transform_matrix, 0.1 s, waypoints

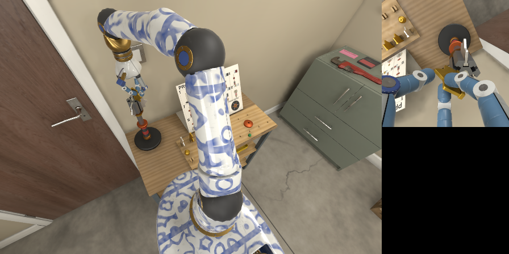R 560 63 400, -1 -1 -100, 86 51 -2, 11, tips 0 -24 147, 8 3 147, -8 3 146. Base. Head -29 54. Camera 4 116 866, 51 -28 -81, -48 -88 0
matrix: -0.511 0.859 -0.015 0.560 0.860 0.511 -0.008 0.063 0.001 -0.017 -1.000 0.400; gripper: 0.011; thumb: 0.000 -0.024 0.147; index: 0.008 0.003 0.147; middle: -0.008 0.003 0.146
base: 0.000 0.000 0.000
head: -0.499 0.948

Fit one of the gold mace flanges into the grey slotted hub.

matrix: -0.511 0.859 -0.031 0.559 0.860 0.511 -0.018 0.066 0.000 -0.036 -0.999 0.392; gripper: 0.015; index: -0.010 0.001 0.137; middle: 0.012 0.001 0.136
base: -0.001 -0.001 0.001
head: -0.498 0.946
